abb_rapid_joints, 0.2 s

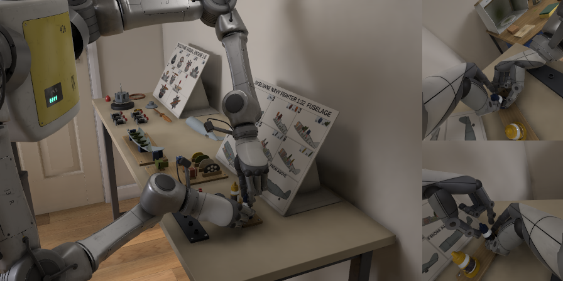R joints 11 16 -61 99 -44 -55 144, 546 49 28, 52 70 -50, 80 -60 0, 8, tips 16 33 134, 18 67 136, 7 48 68, -11 46 60. L joints 91 44 -128 99 -36 -1 129, 550 51 65, -1 0 -100, -38 92 0, 13, tips 15 -30 134, 16 -72 135, 6 -47 80, -11 -44 71. Torso joints 789. Base. Camera 562 -901 597, -10 92 -37, 99 10 -2
T_ROB_R: MoveAbsJ [11.2,15.9,-60.6,98.8,-43.9,-55.0,143.6], vmax, fine, tool0;
T_ROB_R: g_MoveTo 8.2;
T_ROB_R: Set_thumb [15.7,33.2,133.8];
T_ROB_R: Set_index [17.6,66.9,135.5];
T_ROB_R: Set_middle [6.9,48.2,67.6];
T_ROB_R: Set_ring [-10.8,46.2,60.0];
T_ROB_L: MoveAbsJ [90.7,43.7,-128.2,99.2,-36.5,-0.9,129.4], vmax, fine, tool0;
T_ROB_L: g_MoveTo 13.1;
T_ROB_L: Set_thumb [15.2,-30.0,134.1];
T_ROB_L: Set_index [16.2,-72.0,135.2];
T_ROB_L: Set_middle [6.5,-46.6,79.8];
T_ROB_L: Set_ring [-10.7,-43.7,71.0];
Set_torso [788.5];
Set_base [0.0,0.0,0.0];

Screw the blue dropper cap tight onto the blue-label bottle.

T_ROB_R: MoveAbsJ [11.3,15.8,-60.7,98.7,-43.8,-55.3,143.5], vmax, fine, tool0;
T_ROB_R: g_MoveTo 0.0;
T_ROB_R: Set_thumb [18.7,54.0,126.8];
T_ROB_R: Set_index [20.6,46.5,127.3];
T_ROB_R: Set_middle [6.8,48.3,67.6];
T_ROB_R: Set_ring [-10.8,45.4,60.6];
T_ROB_L: MoveAbsJ [99.4,37.2,-141.3,111.7,-12.0,-29.4,136.3], vmax, fine, tool0;
T_ROB_L: g_MoveTo 12.8;
T_ROB_L: Set_thumb [15.5,-30.3,134.2];
T_ROB_L: Set_index [15.9,-71.6,135.1];
T_ROB_L: Set_middle [6.3,-46.5,79.8];
T_ROB_L: Set_ring [-10.7,-43.5,70.9];
Set_torso [786.7];
